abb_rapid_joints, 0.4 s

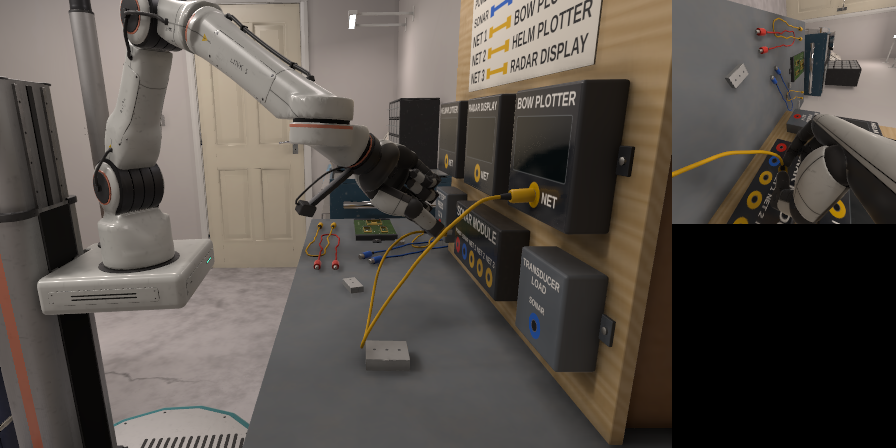R joints 40 24 98 -94 -72 19, 661 -259 987, 78 -15 -61, 10 99 -11, 1, tips 25 50 154, 26 82 156, 9 64 89, -14 61 79, -31 59 72. Torso joints 456. Base. Camera 449 -959 1175, 5 97 -23, 100 -5 -1
MoveAbsJ [40.0,23.9,98.3,-94.3,-72.3,19.0], vmax, fine, tool0;
g_MoveTo 1.2;
Set_thumb [24.8,50.4,153.6];
Set_index [25.5,81.8,156.5];
Set_middle [9.0,64.1,89.0];
Set_ring [-14.2,61.0,79.3];
Set_little [-30.9,59.0,72.4];
Set_torso [456.1];
Set_base [0.0,0.0,0.0];

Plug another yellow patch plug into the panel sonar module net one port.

MoveAbsJ [39.9,24.1,98.1,-94.1,-72.2,18.7], vmax, fine, tool0;
g_MoveTo 0.0;
Set_thumb [25.2,56.9,151.1];
Set_index [27.0,73.3,152.0];
Set_middle [9.0,64.6,87.5];
Set_ring [-15.2,62.0,77.8];
Set_little [-30.6,59.5,71.9];
